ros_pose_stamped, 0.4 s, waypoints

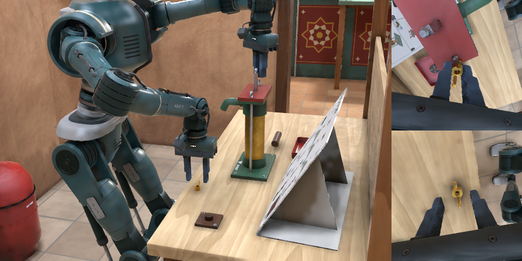R 361 -188 41, 1 0 -100, -100 1 -1, 40. L 492 59 289, 0 0 -100, -76 65 0, 16. Base. Camera 743 -1390 681, -28 89 -37, 96 29 -3
right_pose: {position: {x: 0.3608, y: -0.1882, z: 0.0408}, orientation: {x: -0.704, y: 0.710, z: -0.003, w: 0.004}}
right_gripper: {position: 0.0404}
left_pose: {position: {x: 0.4925, y: 0.0592, z: 0.2889}, orientation: {x: -0.421, y: 0.907, z: -0.002, w: 0.000}}
left_gripper: {position: 0.0159}
base: {forward: 0.0000, left: 0.0000, turn_left: 0.000}

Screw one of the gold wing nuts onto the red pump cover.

right_pose: {position: {x: 0.3607, y: -0.1879, z: 0.0320}, orientation: {x: -0.704, y: 0.710, z: 0.001, w: 0.006}}
left_pose: {position: {x: 0.4922, y: 0.0541, z: 0.2826}, orientation: {x: -0.420, y: 0.907, z: -0.002, w: 0.000}}
left_gripper: {position: 0.0078}
base: {forward: -0.0001, left: 0.0001, turn_left: 0.000}
